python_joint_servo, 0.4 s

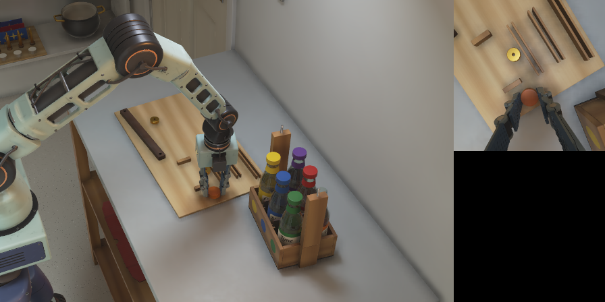R joints 8 51 16 99 -10 30 -65, 543 69 38, 2 12 -99, 97 -25 -1, 32. Torso joints 435. Base. Camera 35 -1055 1309, 32 66 -68, 91 -41 3
arm.servo_j([0.139, 0.887, 0.273, 1.730, -0.175, 0.520, -1.137])
arm.gripper.move(0.032)
torso.move(0.435)
base.move(0.000, 0.000, 0.000)

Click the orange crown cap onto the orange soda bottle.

arm.servo_j([0.202, 0.748, 0.278, 1.733, -0.119, 0.638, -1.090])
arm.gripper.move(0.000)
